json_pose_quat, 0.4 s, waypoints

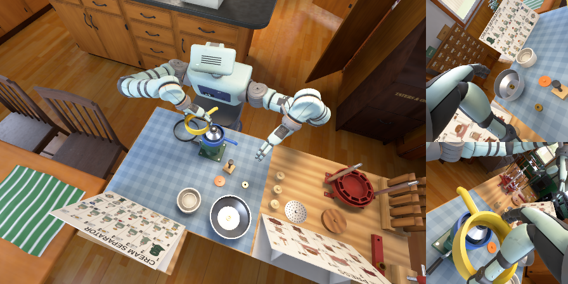R 450 19 287, -3 -2 -100, -3 100 -2, 81, tips 14 -22 97, 18 96 100, 4 96 103. L 500 324 341, 0 0 -100, -91 41 0, 81, tips 13 30 90, 18 -108 91, 4 -109 93. Base. Camera 876 213 970, -45 -13 -88, -33 94 3
{"right": {"position": [0.450, 0.019, 0.287], "rotation": [0.013, 0.013, -1.000, 0.008], "gripper": 0.081, "thumb": [0.014, -0.022, 0.097], "index": [0.018, 0.096, 0.100], "middle": [0.004, 0.096, 0.103]}, "left": {"position": [0.500, 0.324, 0.341], "rotation": [0.000, -0.545, 0.838, 0.001], "gripper": 0.081, "thumb": [0.013, 0.030, 0.090], "index": [0.018, -0.108, 0.091], "middle": [0.004, -0.109, 0.093]}, "base": [0.000, 0.000, 0.000]}

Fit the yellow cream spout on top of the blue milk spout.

{"right": {"position": [0.434, 0.066, 0.287], "rotation": [0.013, 0.161, -0.987, 0.012], "gripper": 0.080, "thumb": [0.011, -0.011, 0.101], "index": [0.017, 0.075, 0.105], "middle": [0.004, 0.077, 0.105]}, "left": {"position": [0.500, 0.323, 0.341], "rotation": [0.001, -0.544, 0.839, 0.001], "index": [0.018, -0.109, 0.091]}}
